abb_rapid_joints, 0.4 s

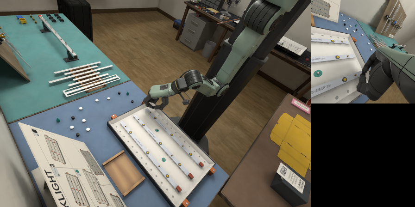R joints 13 -9 129 -26 -89 36, 452 -169 848, 3 -4 -100, 55 -83 5, 1, tips 22 40 129, 24 69 131, 8 53 84, -13 50 75. Torso joints 622. Base. Camera 975 104 1469, -63 -32 -70, -63 74 23
MoveAbsJ [13.4,-8.6,129.3,-26.1,-89.2,36.0], vmax, fine, tool0;
g_MoveTo 1.3;
Set_thumb [22.3,40.4,128.8];
Set_index [24.4,68.9,130.5];
Set_middle [8.4,52.7,84.1];
Set_ring [-13.4,49.5,75.1];
Set_torso [622.5];
Set_base [0.0,0.0,0.0];

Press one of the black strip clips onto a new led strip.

MoveAbsJ [13.4,-8.4,128.1,-25.7,-88.4,36.4], vmax, fine, tool0;
g_MoveTo 0.0;
Set_thumb [22.1,42.2,127.5];
Set_index [24.3,67.1,129.8];
Set_middle [8.3,52.8,83.5];
Set_ring [-13.4,49.5,75.2];
Set_base [-0.2,0.0,0.0];
